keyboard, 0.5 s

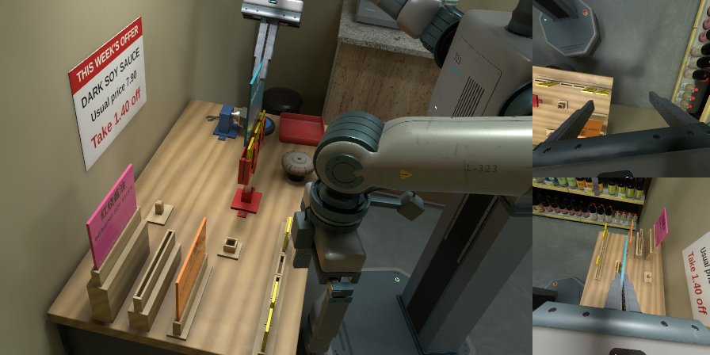R 35 436 907, -11 81 -58, -98 0 19, 4. L 122 520 383, 0 100 0, 11 0 -99, 128. Camera 804, 7 62 78, 99 -11 0

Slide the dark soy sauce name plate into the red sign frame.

R> f12 x4
